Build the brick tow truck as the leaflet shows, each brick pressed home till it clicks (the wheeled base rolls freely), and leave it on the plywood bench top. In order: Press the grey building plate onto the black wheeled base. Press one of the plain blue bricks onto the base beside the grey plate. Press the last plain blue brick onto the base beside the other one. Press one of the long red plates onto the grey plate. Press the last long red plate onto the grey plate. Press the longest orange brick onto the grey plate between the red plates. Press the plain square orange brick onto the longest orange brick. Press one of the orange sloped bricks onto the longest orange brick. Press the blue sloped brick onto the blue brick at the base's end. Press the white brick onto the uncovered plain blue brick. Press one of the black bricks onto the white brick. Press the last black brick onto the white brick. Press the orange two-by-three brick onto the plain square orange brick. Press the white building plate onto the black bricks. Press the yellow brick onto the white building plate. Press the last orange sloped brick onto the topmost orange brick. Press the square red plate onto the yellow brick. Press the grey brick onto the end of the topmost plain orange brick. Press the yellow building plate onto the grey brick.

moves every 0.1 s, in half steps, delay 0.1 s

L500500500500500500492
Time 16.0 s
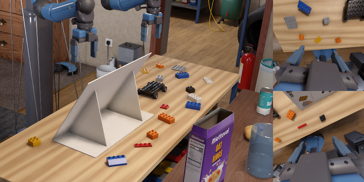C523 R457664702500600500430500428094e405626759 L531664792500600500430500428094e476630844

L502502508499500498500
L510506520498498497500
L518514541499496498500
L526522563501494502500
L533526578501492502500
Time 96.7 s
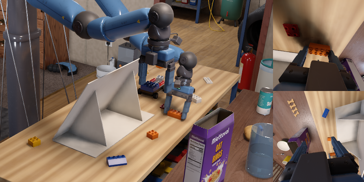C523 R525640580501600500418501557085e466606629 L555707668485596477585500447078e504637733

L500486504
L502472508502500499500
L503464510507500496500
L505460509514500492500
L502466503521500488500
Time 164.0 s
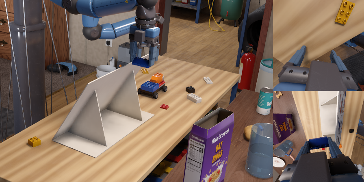C523 R516637627500600500411500546062e451595670 L532705829500600500403500475086e457660800

B497534488
B497530489
B497527490
B497524491
B498520492
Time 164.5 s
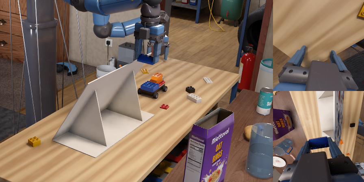C523 R520637636500600500413500550062e457595682 L545705837500600500402500480086e469660813

B499516494
B499512496
B499508498
hold
hold
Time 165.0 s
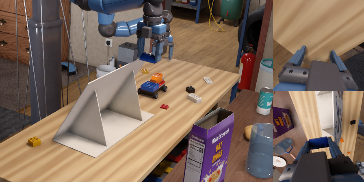C523 R522637640500600500414500551062e460595687 L551705840500600500402500481086e475660818

hold
hold
hold
hold
R503482505
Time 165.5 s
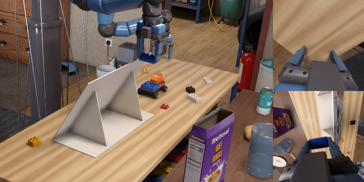C523 R522637639500600500414500551062e460595687 L550704839500600500402500481086e475660818

R505468513
R520474541
R534492573
R546506592
R549514597500498500500
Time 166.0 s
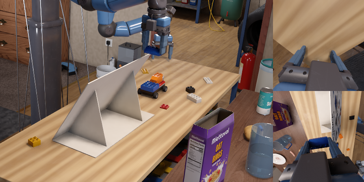C523 R527632650501600500414500551062e463596692 L550704839500600500402500481086e475660818

R547522598
R539528596
R526540594
R515548591
R503558587500498500500
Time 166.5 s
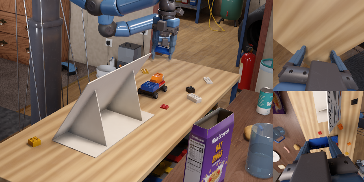C523 R538641677500600500414501550062e468605706 L551704840500600500402500481086e475660818

R491566582499498498500
R482572579
R476574577501498502500
R474574574
R476572573
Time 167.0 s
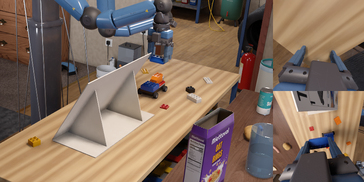C523 R534660699500600499413501549062e462623720 L550704840500600500402500481086e475660818

R479566566
R481560558
R486556546
R490552534
R492546519
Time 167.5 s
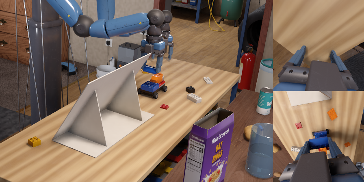C523 R529677715500600499413500549062e453635729 L550704840500600500402500481086e475660818

R496540509
R499528503
R500518500
hold
hold
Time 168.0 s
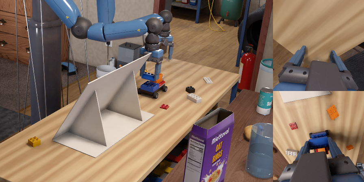C523 R529686717500600500413500549062e451638731 L550704840500600500402500481086e475660818

hold
hold
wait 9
R498502504500498500500
R498506508
R499512505
